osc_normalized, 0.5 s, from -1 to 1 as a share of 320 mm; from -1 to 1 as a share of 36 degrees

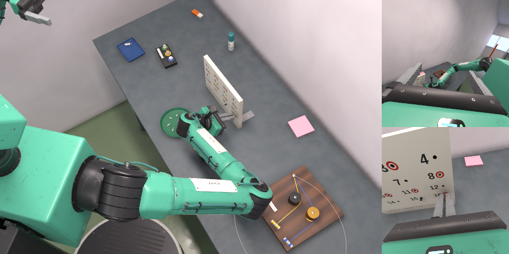R 578 -396 81, 61 -61 -51, -71 -71 0, 4. L 518 80 618, -14 -99 -7, -99 14 8, 110. Camera -150 -556 1353, 45 20 -87, 26 -96 -9

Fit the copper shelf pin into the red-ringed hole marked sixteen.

[0.013, -0.014, 0.005, -0.042, -0.031, -0.003, 1.00, -0.001, 0.000, 0.001, 0.000, 0.000, 0.000, -1.00]
